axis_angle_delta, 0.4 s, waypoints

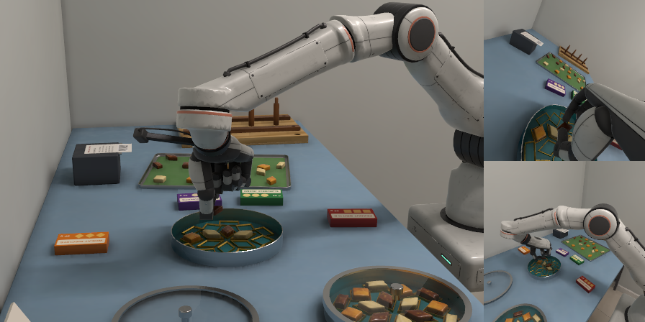R 661 63 61, -3 -12 -99, -28 -95 12, 6, tips 25 46 155, 26 84 157, 9 64 92, -14 59 82, -31 59 74. Base. Camera 777 1225 526, -14 -94 -30, -99 15 0

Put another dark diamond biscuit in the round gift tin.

position: 0.9 2.7 -3.7; rotation: -0.18 0.06 0.98 3.8; gripper: 0.0; thumb: 0.0 0.3 -0.1; index: 0.1 -0.4 -0.2; middle: 0.0 -0.1 0.0; ring: 0.0 0.0 0.0; little: 0.1 0.0 0.0
base: 0.0 0.0 0.0
